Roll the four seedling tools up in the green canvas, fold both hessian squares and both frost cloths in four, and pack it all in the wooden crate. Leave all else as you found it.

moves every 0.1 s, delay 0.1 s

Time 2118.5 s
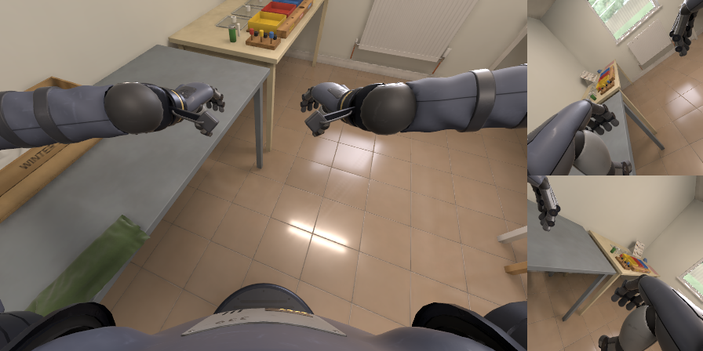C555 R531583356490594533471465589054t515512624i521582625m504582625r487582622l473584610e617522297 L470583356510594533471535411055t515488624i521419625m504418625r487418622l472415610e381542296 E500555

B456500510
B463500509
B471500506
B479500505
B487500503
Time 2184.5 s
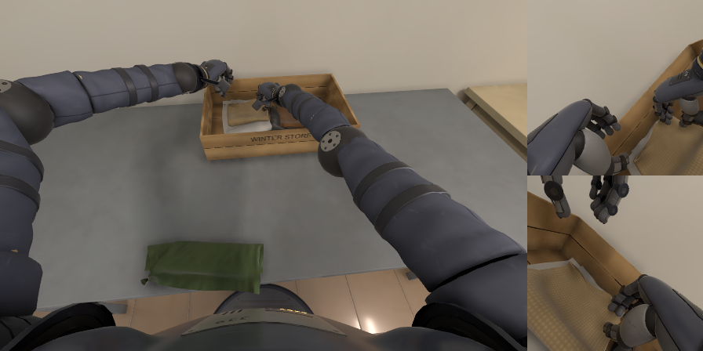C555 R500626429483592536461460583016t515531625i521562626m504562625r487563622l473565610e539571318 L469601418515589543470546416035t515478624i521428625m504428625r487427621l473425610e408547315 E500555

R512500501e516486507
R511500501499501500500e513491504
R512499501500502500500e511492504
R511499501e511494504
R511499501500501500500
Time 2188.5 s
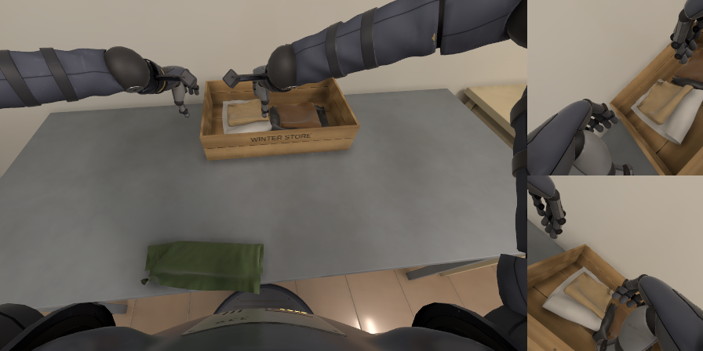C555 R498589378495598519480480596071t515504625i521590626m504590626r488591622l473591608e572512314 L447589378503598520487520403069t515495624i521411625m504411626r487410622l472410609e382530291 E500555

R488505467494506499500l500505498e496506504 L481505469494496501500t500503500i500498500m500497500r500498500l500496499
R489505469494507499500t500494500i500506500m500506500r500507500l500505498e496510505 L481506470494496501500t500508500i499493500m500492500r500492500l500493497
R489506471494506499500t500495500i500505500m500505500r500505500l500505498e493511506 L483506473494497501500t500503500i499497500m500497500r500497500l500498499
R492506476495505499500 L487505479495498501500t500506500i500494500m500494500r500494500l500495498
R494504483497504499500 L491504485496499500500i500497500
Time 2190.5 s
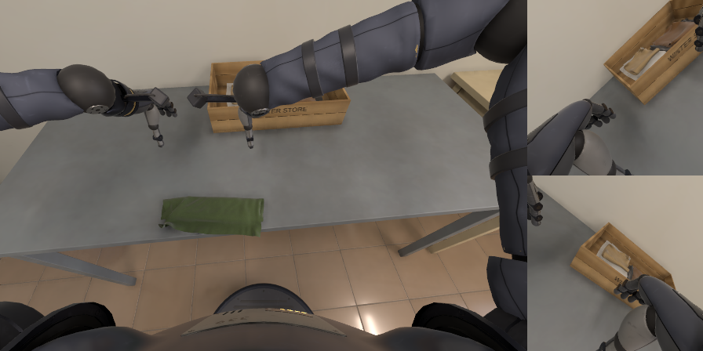C555 R492593359499600508492492599090t515494625i521599626m504599626r487599621l473599605e569516320 L436593360501600509494509401090t515506624i521401626m504400626r487400622l473401605e374532282 E500555

B439500501
B443500501
B450500501
B459500501
B469500501
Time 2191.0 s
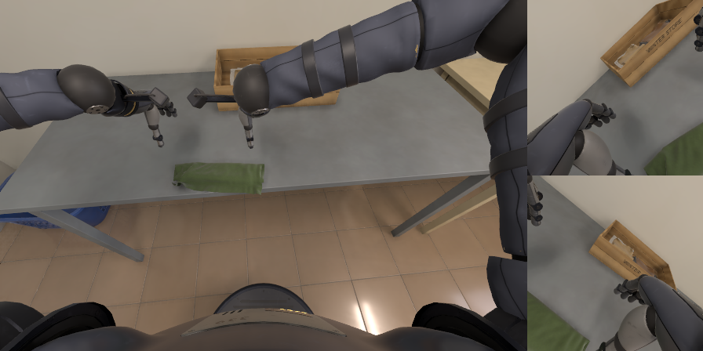C555 R492592359499600509492491599090t515494625i521599626m504599626r487599621l473599605e569516318 L436593360501600509494509401090t515506624i521401626m504400626r487400622l473401605e374532280 E500555

B480500500
B492500500
hold
hold
hold
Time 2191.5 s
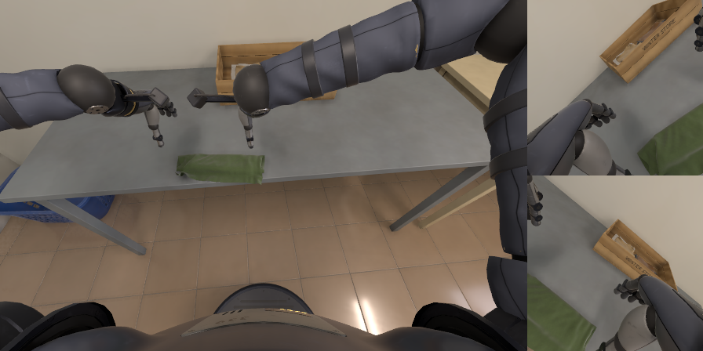C555 R492593359499600508492492599090t515494625i521599626m504599626r487599621l473599605e568516316 L436593360501600509494509401090t515506624i521401626m504400626r487400622l473401605e374532279 E500555

hold
hold
hold
hold
hold
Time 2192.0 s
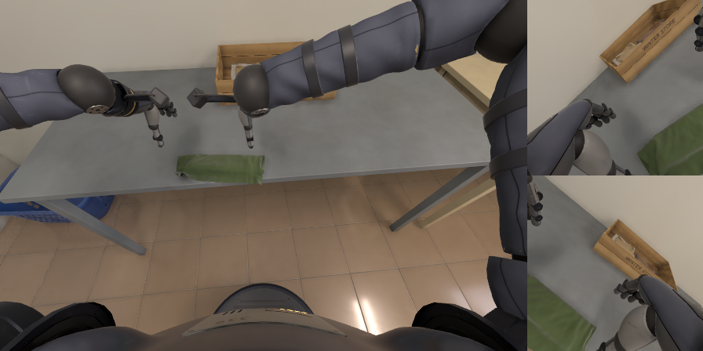C555 R492593359499600508492492599090t515494625i521599626m504599626r487599621l473599605e569516316 L436593360501600509494509401090t515506624i521401625m504400626r487400622l473401605e374532279 E500555

hold
R500508500t500499500i500501500m500501500r500502500l499502499 L500507500499500500500t500501500i500499500m500499500r501498500l500498499
R501517501499501500500t500497499i500503499m500503499r500503500l499503498 L501516501t500502500i500497500m500497500r501497500l499497498
R501525502498501500500 L501525502498500500500t500502500
R500529502498501500500e501527509 L500529502498500500500r500499500
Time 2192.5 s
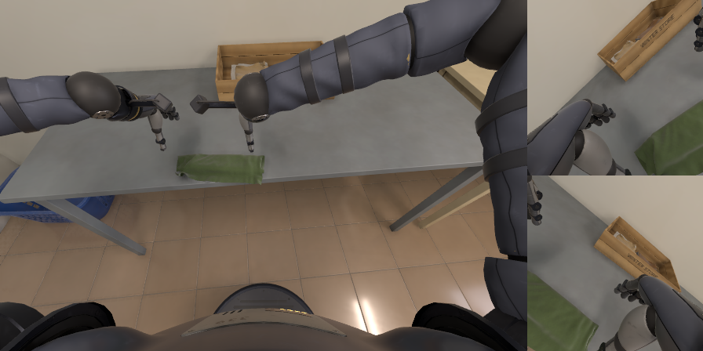C555 R492599359499600507493493600094t515492624i521602625m504602625r487602621l472599605e568520318 L436599360501600507494507400095t515508624i521398625m504398626r488398622l472401605e374534281 E500555

R500530500498501500500e500529509 L500529501498500500500l500497499
R501528500499501500500 L501527500498500500500
R500524500499501500500 L501524500
R500521500499501500500e499519504 L500521500
R500515500e500521504 L499515500500500500500
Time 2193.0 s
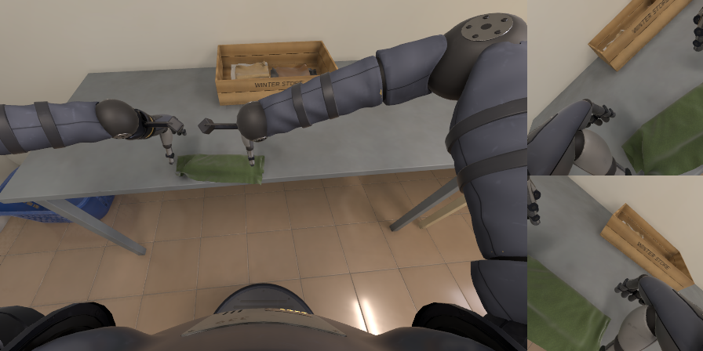C555 R492613359500600504495496600096t515491624i521602625m504602625r487602621l473598605e567531322 L436613361501600504494504400096t515508624i521398625m504398626r488398622l472398604e376538284 E500555

R500510500500501500500e503515502 L500510500
R501505499e500509501 Le502499503
L500501499
L500499500
R500500500
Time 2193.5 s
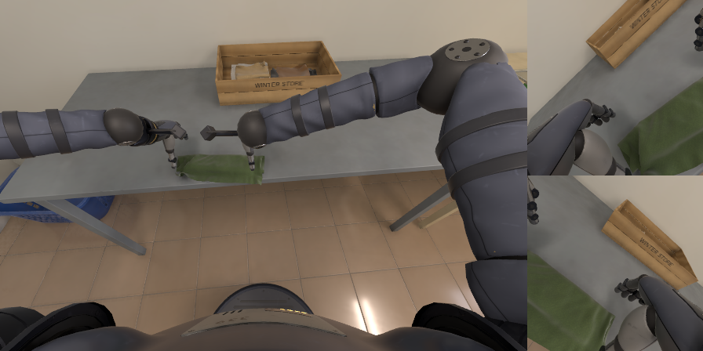C555 R492617359500600504496496600096t515491624i521602625m504602625r487602621l473598605e568538323 L436617361501600504494504400096t515508624i521398625m504398626r488398622l472398604e376539286 E500555

R500501500 L500501500
R500505500 L501505500499500500500
R501510500499500500500i500499500 L502509500499499500500
R502514501498501500500 L502513501499499501500
R502516501t500501500m500499500l500503499 L501517501498498501500
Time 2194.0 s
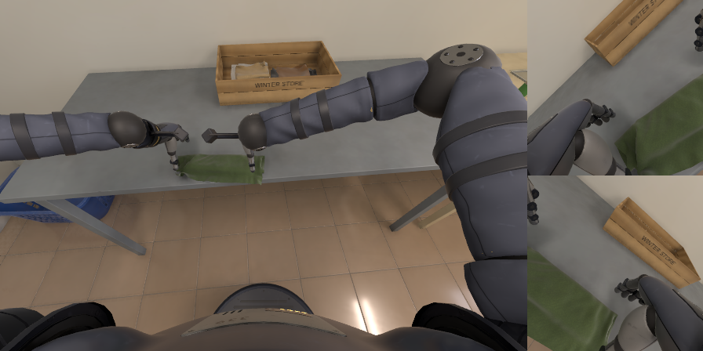C555 R492620360500600503496497600095t515491624i521602625m504602625r487602621l473598605e567539323 L437620361500600503495503400096t515508624i521398625m504398626r488398622l472398604e377540287 E500555

R502516501499501500500 L501516500
R501514501r500499500 L501514500499499500500
R500513500499501500500e495506501 L500512500
R500511500t500501500i500499500m500499500r500499500l500499500 L500511500500499500500i500499500m500499500r500501500
R500509500 L500510500500498500500t500495501i500501500m500500499r500504500l500503502
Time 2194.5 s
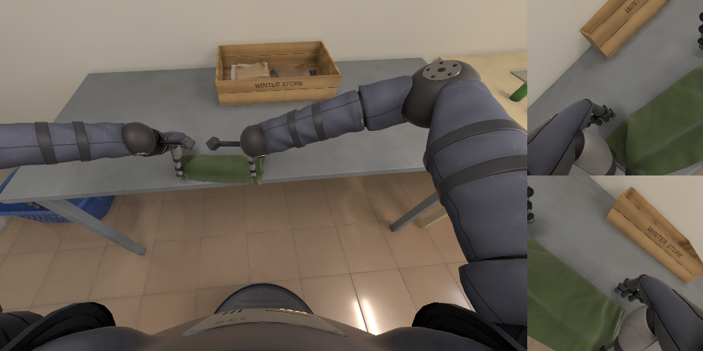C555 R493628360500600501498499600093t515493624i521601625m504601625r487601621l472601604e566545323 L437628361500600501497501400096t515508624i521398625m504398626r488398622l472398604e379544290 E500555

R500509499i500499500m500499500r500499500l500499501e502511500 L500509500t500499500m500501499r499500500l500499500
R501507500500501500500l500498501e502511501 L500506500t500495501m500501500r500503500l500503501
R501505500t500501500i500499500m500499500r500499500l500498501 L500505500t500503499r500498500l500499500
R500502500l499500500 L500503500
R499502500l500502500 L500502499
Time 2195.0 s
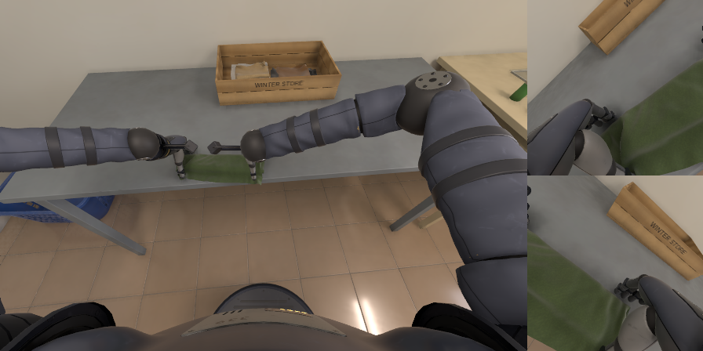C555 R493632360500600500499500600090t515494624i521599625m504600625r487600621l472598605e566548323 L437632361500600501498501400090t515506625i521403627m504398625r488399622l473402606e380546291 E500555

R500501500 Lt500501500
L500500500499499500500
hold
L500499500500500500500
Rt500501500i500499500m500498500r500498500l499500500 Lt500498500i500497499m500502500r500502500l500499500
L500500500t500495501i500495499m500501500r500504500l500502501
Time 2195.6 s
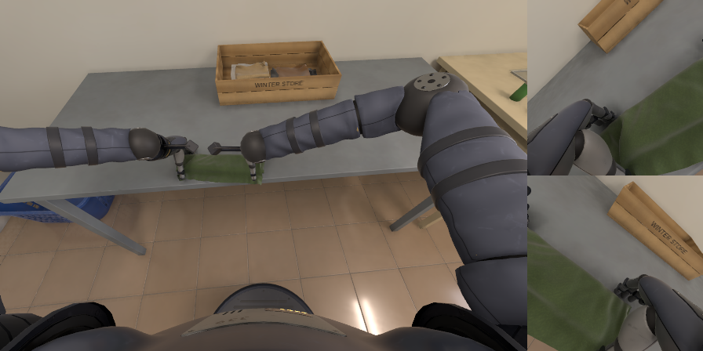C555 R493632360500600500499500600089t515495624i521599625m504599625r487600621l473598606e566549323 L437632361500600500499500400091t515507624i521403627m504399625r488398622l472400605e380546291 E500555

Lt500487502i500499500m500503500r500504500
Rl500502499 Lt500499500i500496499m501500500r500501500l500501500
Rt500502501i500498501m500499501r500496500l500499500 Lt500494501i500499500m500502500r500502500l500501500
Rt500507501i500496501m500497501r500493500l500496502 Lt500504499i500498499m500502500r500500499l500499500
Rt500501500i500499500m500499500r500498500l500501500 Li500501499
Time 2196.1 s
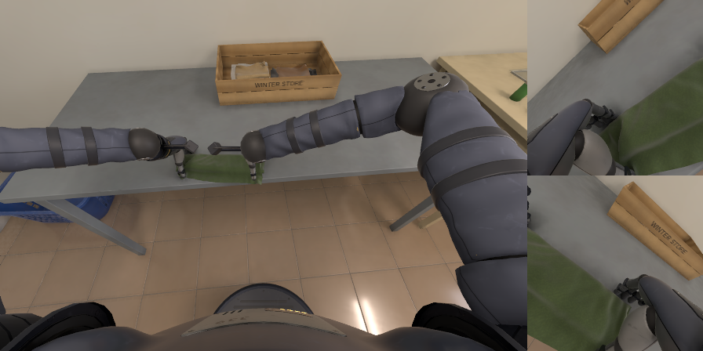C555 R493632360500600500499500600083t515498625i521596626m504597625r488594621l473593608e566549323 L437632361500600500499500400084t515500626i521401626m504402625r488403622l472402605e380546292 E500555

Rt500508501i500496500m500498500r500497500l499500500 Lt500505499i500501500m500500499r499500500l500500501
Rt500516501i500492501m500495500l500499500 Lt500492501i500503501m500503500r500503500l500503502
Rt501518500i500491501r500497500 Lt500501500i500501500m500501500r500500501l500501500
Rt501514499i500492500m500495500r500497500l500499500 Lt500495500i500503500m500502500r500504500l500503501
Rt500508499i500494500m500495500r500495500l499499500 Lt500502499i500499499r500501500l500499500
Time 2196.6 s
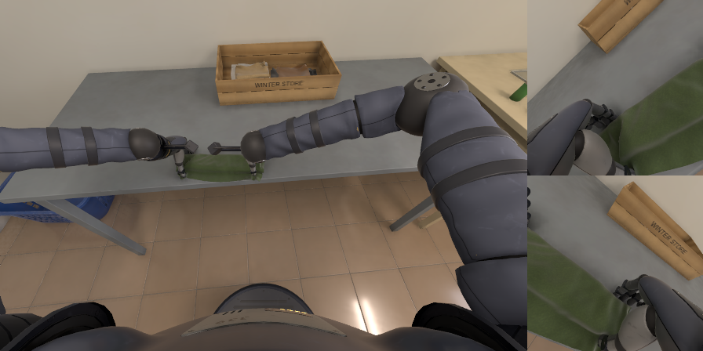C555 R493632360500600500499500600056t516517625i521586626m504591625r488591621l473589609e566549323 L437632361500600500499500400082t515500625i521404626m504404625r487404622l472404606e380546292 E500555

Rt500505499i500493499m500491500r500490500l499494500 Li500499500m500501500r500504500l500503501
Rt500502499i500493499m500491500r500489500l499493499 Lt500490501i500506501m500505501r500504500l500504502
Rt500499499i500496499r500492500l499496499 Lt500498500i500504500m500503501r500501500l500501501
Rt499495500i500501500m501500500r500499500l500501500 Li500502499m500502500
Rt499488501i500508500m500507500r500508501l500507500 Lt500504499i500500499
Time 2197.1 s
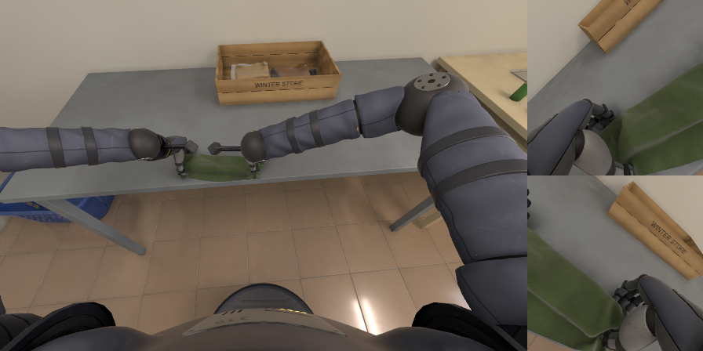C555 R493632360500600500499500600046t516519624i521580625m504581625r488579621l472582609e566549323 L437632361500600500499500400074t515497625i521407626m504408626r487407622l472407608e380546292 E500555

Rt499484500i500511500m500510500r500512500l501508499 Lt501494500i500501500m500503499r500504500l500503501
Rr500510500l500509498 Lt501482500i500507501m500506500r500505500l500503501
Lt501480499i500509501m500507500r500505500l500503501
Lt500490499i500507500m500506500r500505500l500503500
Rl501500500 Lt500497499i500506499m500507500r500509500l500507500
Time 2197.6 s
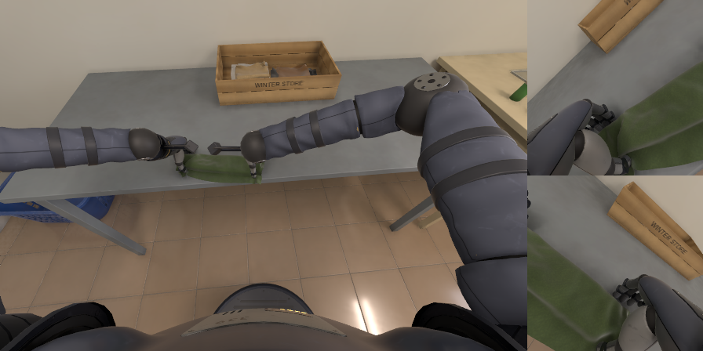C555 R493632360500600500499500600072t515503624i521590625m504591625r488591622l472593608e566549323 L437632361500600500499500400049t516479624i521416626m504415625r487413622l473414610e380546292 E500555

Rt500502500r500498500l500498501 Li500504499m500506500r500509500l499505499
Ri500498500m500498500 Lt500504500i500500499m500502500r500503500l499501499
Lt499511501i500495500m500494500r500494500l499493499
Lt499515500i500492500m500490500r500489500l501492500
Lt500512500i500493500
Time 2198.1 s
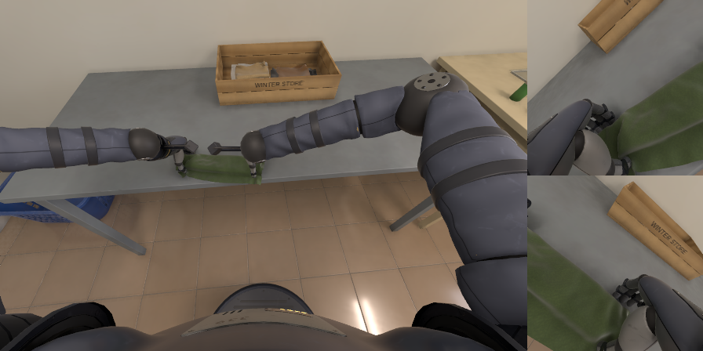C555 R493632360500600500499500600069t515505624i521589625m504589625r488590622l472591609e566549323 L437632361500600500499500400056t515487625i521415625m504416625r487416622l472414609e380546292 E500555

hold
Ll500497499
Lt500501500l499497499
Rt500501500r500497500l500498500 Lt500499500i500501500r500503500l499501500
Rt501508500i500496500m500498499 Lt500489500i500506500m500503500r500506500l500505501
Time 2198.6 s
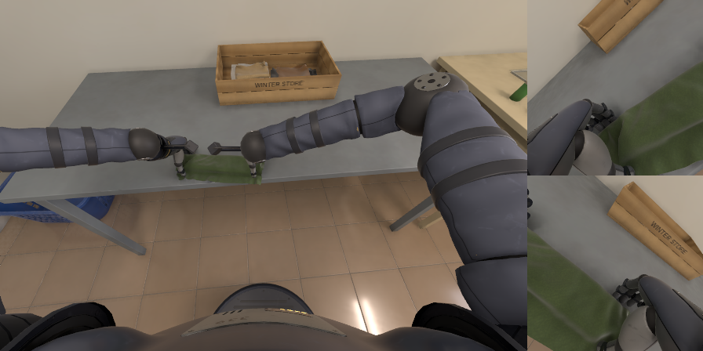C555 R493632360500600500499500600069t515505624i521589625m504589625r488589622l472591609e566549323 L437632361500600500499500400071t515496624i521410625m504410625r487410622l473408608e380546292 E500555

Rt500502500i500498500m500497500r500498500l500499500 Lt501479499i500511500m500505500
Rt500510500i500495500m500497500r500495500l500496500 Lt501474497i500514500m500508499r500504500l500504500
Rt500500501i500498500m500497500r500498500l500498500 Lt501484497m500507499r500504500
Rt500504500i500498500m500499500r500495500l500495500 Lt500498500i500502500m500503500r500502500l500502500
Rt500497500m500499500r500501500l500501500 Lt499513502i500494500m500498501r500499500l500499500
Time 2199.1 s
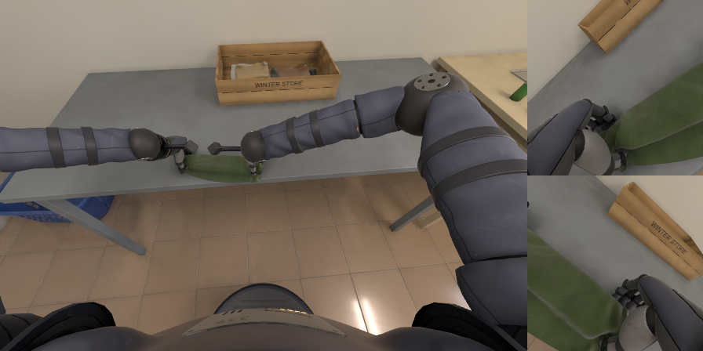C555 R493632360500600500499500600057t515512625i521584625m504585625r488584622l472585609e566549323 L437632361500600500499500400034t516471622i521425625m504419625r487418622l472416609e380546292 E500555

Rr500501500 Lt499520502i500491500m500496501r500497500l500497500
Lt499516501i500493500r500497500l500498500
Ll500498500
hold
hold
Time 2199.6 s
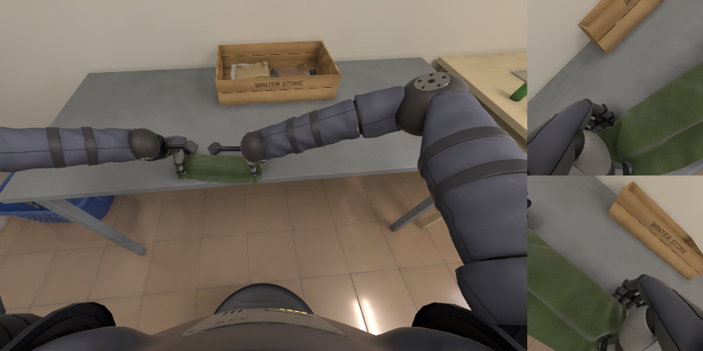C555 R493632360500600500499500600059t515510624i521584625m504585625r488584622l472587609e566549323 L437632361500600500499500400061t515491624i521416625m504415625r487415622l472412609e380546292 E500555

Rt500502500i500498500m500497500r500498500l500498500 Lt500499500r500503500l500504500
Rt501510500i500495500r500494500l500494500 Lt501490500i500505500m500503500r500506500l500507500
Rt501520497i500490499m500495499 Lt501480498i500510499m500505499
Rt501524496i500487499m500493499r500495500l500495500 Lt502474496i500513499m500508499r500504500l500503500
Rt501515497i500491499r500496500l500496500 Lt501484497i500510499m500508499r500506500l500505500
Rt500502500i500497500m500498500r500498500l500498500 Lt500495499m500507500r500508500l500508500
